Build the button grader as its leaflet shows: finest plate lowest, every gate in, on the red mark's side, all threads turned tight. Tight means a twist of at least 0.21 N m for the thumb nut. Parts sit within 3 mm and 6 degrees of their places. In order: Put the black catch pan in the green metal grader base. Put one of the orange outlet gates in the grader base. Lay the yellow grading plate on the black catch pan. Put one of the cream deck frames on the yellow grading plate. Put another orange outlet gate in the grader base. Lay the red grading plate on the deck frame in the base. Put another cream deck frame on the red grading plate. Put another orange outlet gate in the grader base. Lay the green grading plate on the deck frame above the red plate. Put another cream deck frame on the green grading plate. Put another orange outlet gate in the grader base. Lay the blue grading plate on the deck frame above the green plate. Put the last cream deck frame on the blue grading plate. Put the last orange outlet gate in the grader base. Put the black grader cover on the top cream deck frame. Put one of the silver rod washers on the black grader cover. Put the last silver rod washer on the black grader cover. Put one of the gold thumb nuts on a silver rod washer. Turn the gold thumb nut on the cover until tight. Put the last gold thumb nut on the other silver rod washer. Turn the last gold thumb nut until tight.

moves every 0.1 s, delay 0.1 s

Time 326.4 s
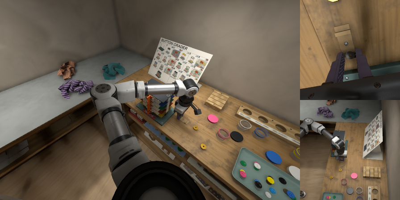C547 R546647349502600500432501427023e458580325 E510547

R501498501
hold
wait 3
R500501500
hold
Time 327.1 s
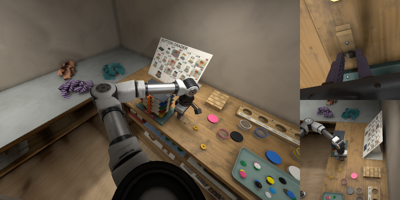C547 R546646350502600500432501427023e458579326 E510547

R500502500
hold
hold
R499501500500500500495
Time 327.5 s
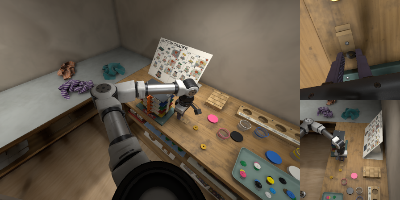C547 R546647350502600500432501427023e458580326 E510547

hold
hold
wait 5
R501500501500500500495
hold
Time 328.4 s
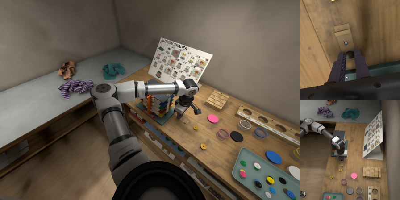C547 R546647350501600500432501426018e458580326 E510547

R501500500500500500495
hold
hold
R500486500
R500469500
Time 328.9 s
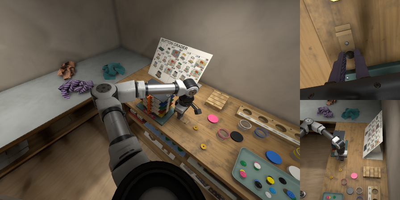C547 R546647350501600500432501426017e459579326 E510547

R499451500
R499440500
R498436502
R495438504500500501500
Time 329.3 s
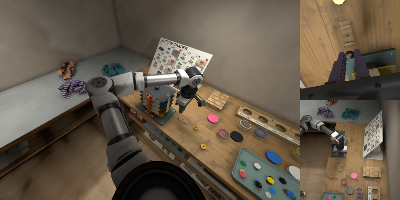C547 R545625350502600500432501426017e458567324 E510547

R487446509
R478455515
R467466523500500500500
R458475529
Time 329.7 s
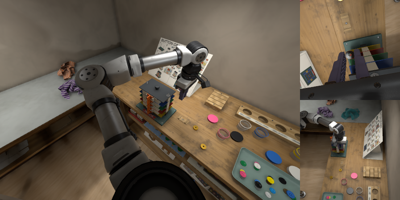C547 R538604355501600500432501427017e454558320 E510547

R451483534
R447487537501500501500e483488483
R445489538e485486483
R448491536
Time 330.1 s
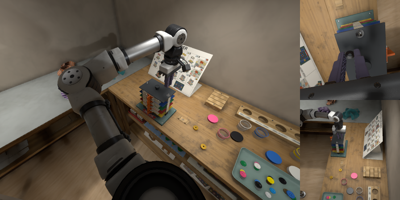C547 R518597369500600501432501427017e447554313 E510547

R464501525
R482510513
R494511504
R497507502
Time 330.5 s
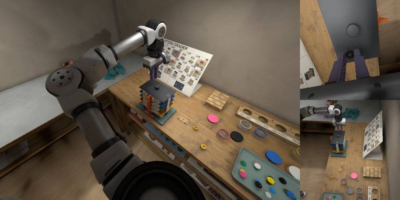C547 R505598378500600501432501427017e445556312 E510547

R499504501
hold
hold
hold
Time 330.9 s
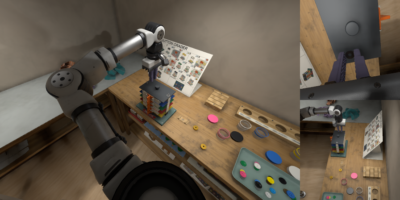C547 R504599378500600502432501427017e445556312 E510547

R493501502
R486503504
R483505504
R484507504
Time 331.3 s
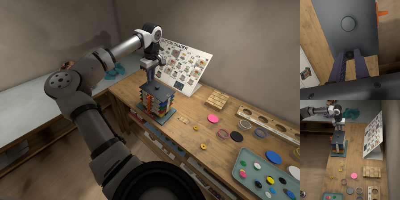C547 R500600379500600501432501427017e443557311 E510547

R488506504
R493504503
R497502501
hold
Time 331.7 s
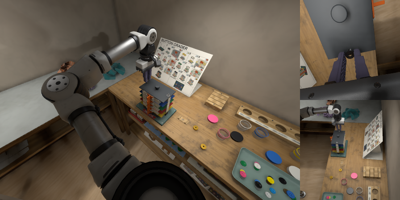C547 R496602380500600502432501427017e442559310 E510547

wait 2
R500501500
R500502500
R499504500
R500505500
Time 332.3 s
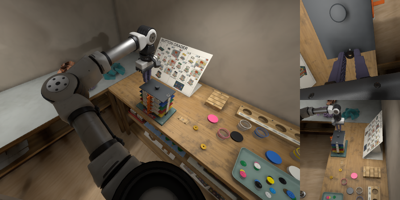C547 R496603380500600502432501427017e441559310 E510547

R500504500
hold
hold
hold
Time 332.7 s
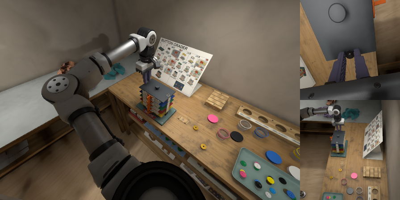C547 R496604380500600502432501427017e441559310 E510547

R500505500
R500509500
R500508500501500500500
hold
hold
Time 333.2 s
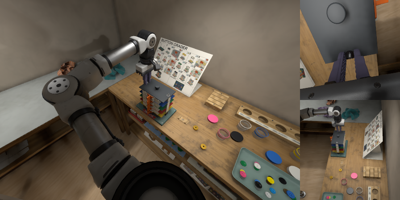C547 R496607380500600502432502427017e440561309 E510547

hold
R500500500500500500511
hold
hold
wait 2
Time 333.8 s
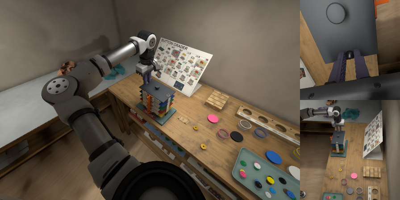C547 R496606380500600503432502427027e440561309 E510547

hold
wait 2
R500489500
R502479497500498500518
R515480484500488500500
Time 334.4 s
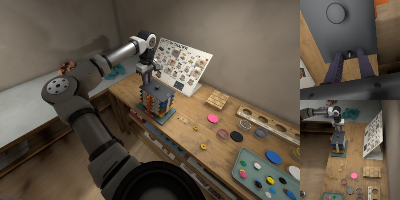C547 R496604380500600503432502426028e441559309 E510547

R529489469500477500500
R539496459500470500500
R542499455500467499500
R544501453499465499500
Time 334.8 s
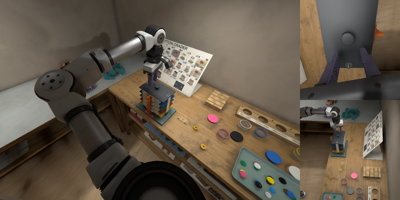C547 R506599370499600503455502411047e441554308 E510547

R544501453499465499500
R545501453500465499500e513484505
R545501452500465499500e516493511
R545501452500464499500e518504518
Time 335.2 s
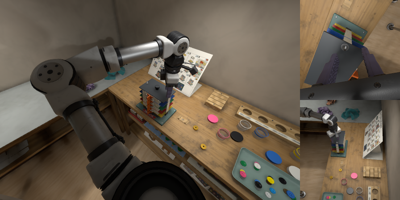C547 R527600347499600502510502401046e447547310 E510547

R545502453499464499500e523503520
R545501453499465499500e528501522
R544501453500465499500e533502524
R544502454500465499500e538499523
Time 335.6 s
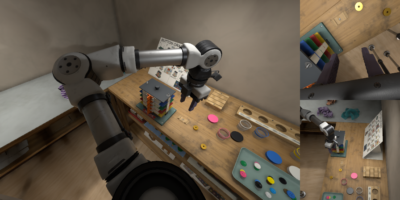C547 R543600330499600501552501415046e455547316 E510547

R542504456500464499500e542500522
R537511461500464499500e540501519
R530521467500465499500e536509518
R521534477500465499500e527511514
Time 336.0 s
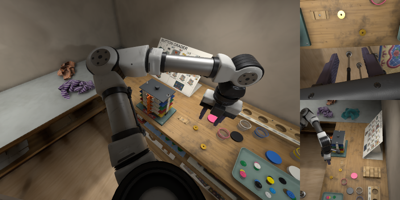C547 R562604310500600501590500457046e475548327 E510547

R514545486499464499500
R507554494499464499500
R502558498500467499500
R499550499500476500500
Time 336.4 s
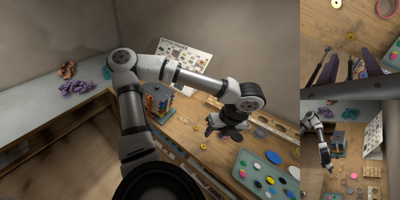C547 R567623305500600499600500507046e482552331 E510547

R499536500500486500500
R500522500500493499500
R500513500500497499500
R500506500500499500500
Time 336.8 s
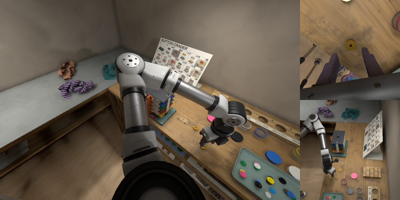C547 R567637304501600499597499526046e484556332 E510547

hold
hold
hold
R500506501
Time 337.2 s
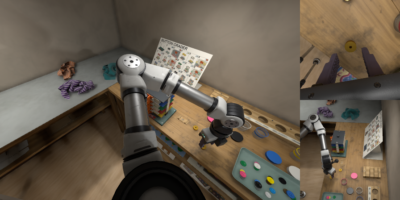C547 R567638304501600499597500526046e484556332 E510547

R500513501
R500518501500499500500
R501519501
R501519500
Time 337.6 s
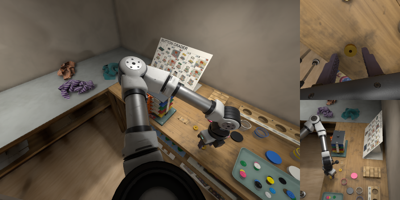C547 R567645305501600499596500527046e485560333 E510547

R500516500
R500510500
hold
hold
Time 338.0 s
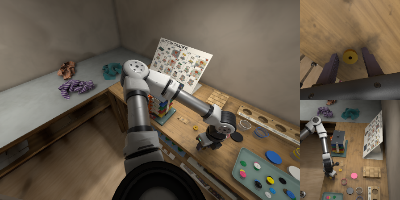C547 R567649305501600499596500527046e487562334 E510547

R500499500501500500460
R500499500501500500460
R500500500500500500460
R500500500500500500460
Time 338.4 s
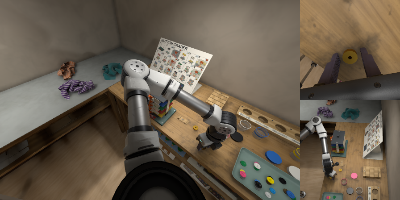C547 R567649305501600500596499527027e487562334 E510547

R500500500500500500473
hold
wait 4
R498488501e494497498
R495475504500497500500
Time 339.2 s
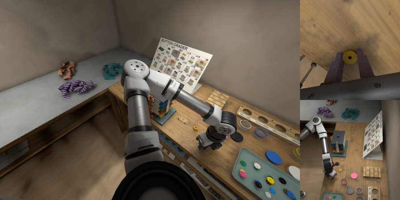C547 R567649305501600500596500527027e486561334 E510547

R485466515500489500500
R475462526500482500500
R469460532500478500500
R467460534500477500500
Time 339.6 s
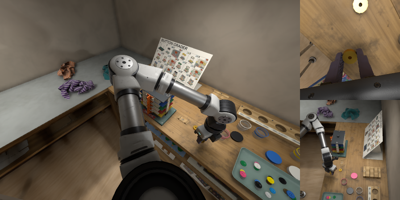C547 R560634312501600500590499544027e471553327 E510547

R466460535500476500500e457496477
R466460535500476500500e461503479
R466461535500476501500e468495478
R467460535500476501500e475486477
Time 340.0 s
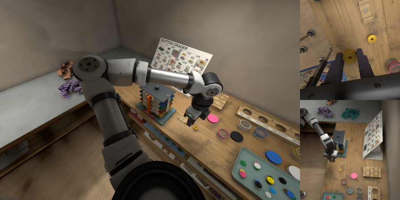C547 R546617327502600500570499572027e454550317 E510547

R467460534500476501500e479486478
R467460534500476500500e481499484
R467462534500476500500e486501488
R469466532500477500500e490495488
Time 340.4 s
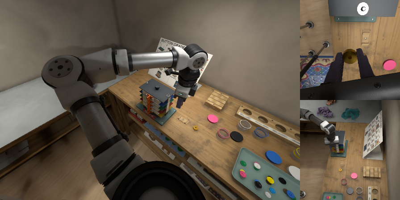C547 R532600341501600500541499591027e446548310 E510547

R479483522500485501500
R490501510500493501500
R497509504
R499506501501499500500
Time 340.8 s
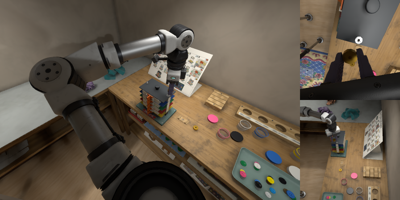C547 R524595349500600500523500597027e445547308 E510547

R500503500
hold
hold
hold
